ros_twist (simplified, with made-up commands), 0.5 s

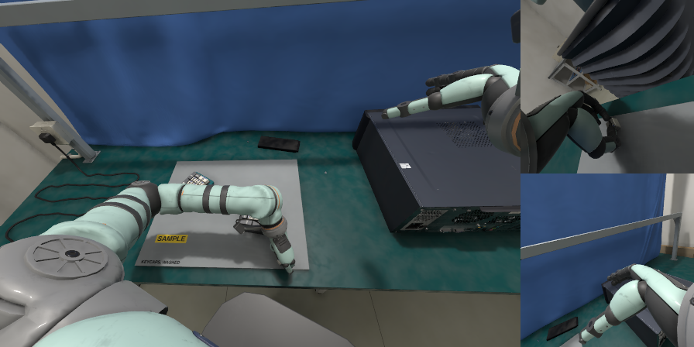R 450 -39 440, 44 70 -56, 86 -51 4, 81, tips 13 -10 103, 18 89 104, 3 90 105. L 293 79 17, 0 0 -100, 52 85 0, 5, tips 15 -26 90, 16 -50 91, 5 -37 59. Base. Camera 143 36 594, 55 31 -77, 43 -90 -6

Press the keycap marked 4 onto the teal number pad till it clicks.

right_twist: {linear: {x: 0.000, y: 0.000, z: 0.000}, angular: {x: 0.00, y: 0.00, z: 0.00}}
right_gripper: {position: 0.081}
right_thumb: {thumb_x: 0.000, thumb_y: 0.000, thumb_z: 0.000}
right_index: {index_x: 0.000, index_y: 0.000, index_z: 0.000}
right_middle: {middle_x: 0.000, middle_y: 0.000, middle_z: 0.000}
left_twist: {linear: {x: 0.006, y: 0.016, z: 0.079}, angular: {x: 0.00, y: 0.00, z: -0.06}}
left_gripper: {position: 0.000}
left_thumb: {thumb_x: -0.001, thumb_y: -0.003, thumb_z: 0.001}
left_index: {index_x: -0.001, index_y: 0.002, index_z: 0.000}
left_middle: {middle_x: 0.000, middle_y: 0.000, middle_z: -0.005}
cmd_vel: {linear: {x: 0.000, y: 0.000}, angular: {z: 0.000}}
